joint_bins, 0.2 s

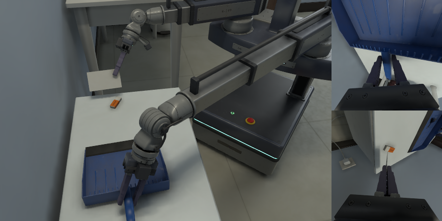R joints 36 32 40 39 -56 5, 612 -425 588, 75 9 -65, 49 57 66, 1. L joints -14 213 216 -7 -60 67, 977 -38 539, 52 -2 -86, -66 63 -42, 28. Torso joints 254. Camera 1205 257 1215, -59 -43 -69, -59 81 0

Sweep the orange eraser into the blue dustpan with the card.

129 128 128 128 128 128 0 128 128 128 128 128 128 72 128
